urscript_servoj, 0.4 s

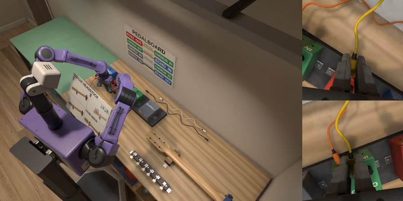R joints 120 -7 36 76 -16 -54 79, 540 35 971, 4 14 -99, 33 93 15, 13. L joints 123 27 35 94 -32 -57 61, 534 163 972, -1 -15 -99, -17 97 -15, 13. Torso joints 822. Base. Camera -139 -675 2214, 49 35 -80, 57 -82 -1
servoj([2.0867, -0.1192, 0.6358, 1.3269, -0.2874, -0.9360, 1.3769]) # right
rq_move(221) # right
servoj([2.1394, 0.4665, 0.6051, 1.6327, -0.5632, -1.0004, 1.0579]) # left
rq_move(221) # left
set_torso([0.822])
set_base([0.000, 0.000, 0.0000])

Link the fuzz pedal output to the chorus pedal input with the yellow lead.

servoj([2.0289, -0.1756, 0.6644, 1.2995, -0.3251, -0.8876, 1.3016]) # right
rq_move(255) # right
servoj([2.0313, 0.5273, 0.6804, 1.5783, -0.6306, -1.0498, 0.7543]) # left
rq_move(255) # left
set_base([0.000, 0.000, -0.0001])
